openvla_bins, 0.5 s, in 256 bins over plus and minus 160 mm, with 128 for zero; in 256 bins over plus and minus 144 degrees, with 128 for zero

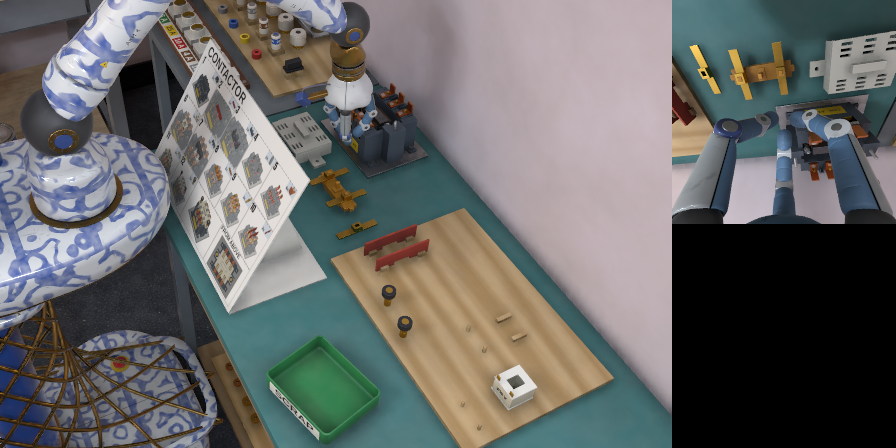R 25 -176 1583, 2 65 76, 15 -75 64, 16, tips 0 -16 147, 14 8 146, -14 8 147. Base. Camera 2006, 4 -68 -73

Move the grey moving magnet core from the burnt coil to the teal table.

143 100 147 127 102 98 29 128 128 128 128 128 128 128 128 128 128 128 128
